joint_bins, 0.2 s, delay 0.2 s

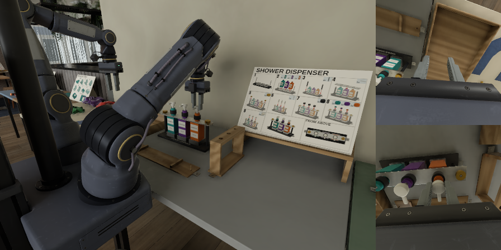R joints -5 53 30 63 -42 81 -142, 574 -57 196, 0 0 -100, 0 -100 0, 26. L joints 20 2 19 104 -21 75 15, 372 298 279, 0 0 -100, -19 98 0, 38. Torso joints 515. Base. Camera -163 -608 444, 72 60 -35, 63 -77 -2

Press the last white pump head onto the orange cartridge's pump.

128 128 128 128 128 128 128 38 128 128 128 128 128 128 128 88 128 128 128 128
